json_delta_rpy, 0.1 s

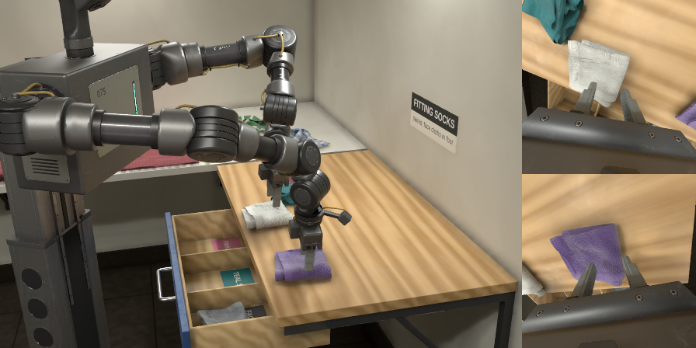R 566 69 861, -10 20 -98, 41 -89 -22, 48. L 402 331 892, -13 18 -97, 56 -80 -22, 44. Base. Camera 893 -1212 1608, -30 88 -37, 95 31 -3

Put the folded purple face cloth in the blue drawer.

{"right": {"position": {"x": 0.7, "y": -0.2, "z": -10.3}}}
